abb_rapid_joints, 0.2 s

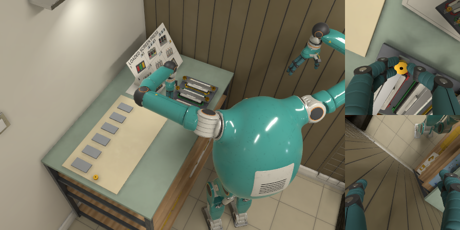R joints -17 109 63 122 -55 106 137, 268 -349 1153, 0 0 -100, 0 100 0, 126, tips 0 -75 146, 12 74 147, -12 74 147. L joints 77 67 -73 94 -93 78 28, 493 291 861, 0 0 -100, 96 -28 0, 15, tips 0 16 145, 12 -14 146, -12 -17 146. Torso joints 472. Base. Camera -711 571 2262, 60 -15 -79, -23 -97 0
T_ROB_R: MoveAbsJ [-17.0,109.4,62.6,121.8,-55.1,106.0,137.2], vmax, fine, tool0;
T_ROB_R: g_MoveTo 126.1;
T_ROB_R: Set_thumb [0.0,-74.9,145.6];
T_ROB_R: Set_index [11.5,73.6,146.7];
T_ROB_R: Set_middle [-11.5,73.6,146.7];
T_ROB_L: MoveAbsJ [76.7,67.2,-72.7,94.2,-93.0,78.0,27.6], vmax, fine, tool0;
T_ROB_L: g_MoveTo 14.5;
T_ROB_L: Set_thumb [0.0,16.0,144.8];
T_ROB_L: Set_index [11.5,-14.0,145.7];
T_ROB_L: Set_middle [-11.5,-17.1,146.4];
Set_torso [471.6];
Set_base [0.0,0.0,0.0];

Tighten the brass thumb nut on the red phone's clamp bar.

T_ROB_R: MoveAbsJ [-16.9,109.3,62.6,121.9,-55.1,106.1,137.2], vmax, fine, tool0;
T_ROB_L: MoveAbsJ [76.6,67.3,-72.5,94.8,-92.8,77.9,-1.0], vmax, fine, tool0;
T_ROB_L: g_MoveTo 0.3;
T_ROB_L: Set_thumb [0.0,-5.8,134.1];
T_ROB_L: Set_index [11.5,0.9,139.7];
T_ROB_L: Set_middle [-11.5,1.4,139.4];
Set_base [0.0,-0.1,0.0];
